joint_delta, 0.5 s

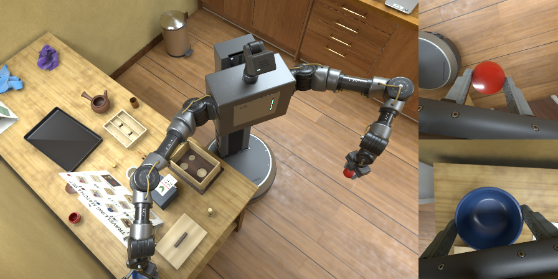R joints 105 52 -127 45 -67 15 -50, 589 -684 86, 18 -17 -97, -68 -73 0, 103. L joints 111 48 -121 111 -70 7 61, 486 357 64, 0 0 -100, 100 2 0, 53. Torso joints 654. Base. Camera 790 -396 1453, -45 11 -88, 33 94 -5

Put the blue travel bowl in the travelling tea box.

R588524575779403395648496 L500500500500501499500496 B500500500
